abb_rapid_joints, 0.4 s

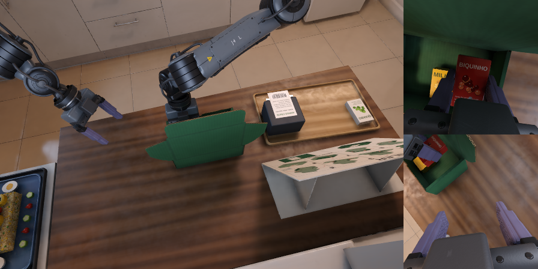R joints 81 69 -121 113 -27 -3 61, 412 -259 1002, 22 45 -87, 89 -45 0, 80. L joints 46 6 -85 77 -65 -58 148, 417 -40 900, 31 2 -95, 6 -100 0, 49. Torso joints 611. Base. Camera 814 0 1594, -49 1 -87, 14 99 -7
T_ROB_R: MoveAbsJ [81.4,68.6,-120.7,112.6,-27.3,-3.2,61.1], vmax, fine, tool0;
T_ROB_R: g_MoveTo 80.1;
T_ROB_L: MoveAbsJ [46.2,5.8,-84.6,77.1,-65.1,-58.2,147.9], vmax, fine, tool0;
T_ROB_L: g_MoveTo 49.2;
Set_torso [610.9];
Set_base [0.0,0.0,0.0];

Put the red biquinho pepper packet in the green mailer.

T_ROB_L: MoveAbsJ [46.3,5.3,-87.8,72.4,-56.9,-55.2,141.9], vmax, fine, tool0;
T_ROB_L: g_MoveTo 46.8;
